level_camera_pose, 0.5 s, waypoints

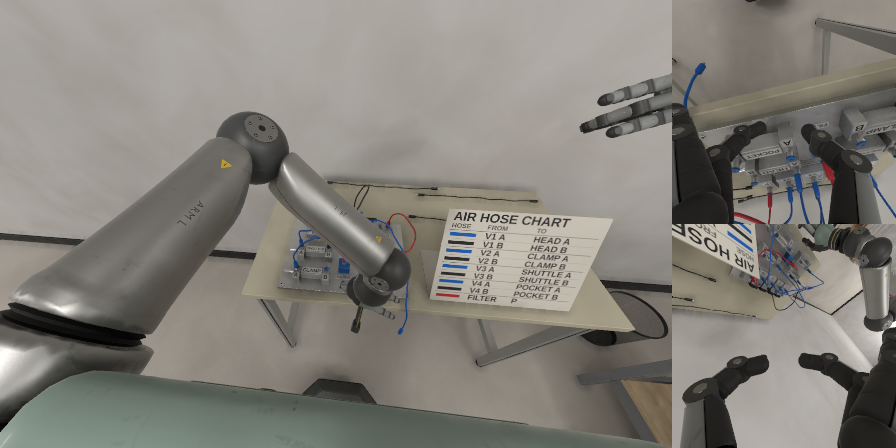R 437 190 386, -74 62 27, -61 -44 -66, 30, tips 0 -25 129, 23 103 129, 0 23 130, -23 102 129. L 69 634 272, -1 94 33, -92 -14 36, 40, tips 0 29 145, 23 -102 130, 0 -28 147, -23 -102 129. Base. Head 6 49. Camera 1555, 0 76 65, 100 0 0
R609548347426562527439456434030t500500500i500500500m500500500r500500500 L517659318499594533408486536040t500500500i500500500m500500500r500500500 B500500500 E500500

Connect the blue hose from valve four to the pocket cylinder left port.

R609548346426562527439456434030i500499500 L525666302506593536408491539040i500499500 E500499
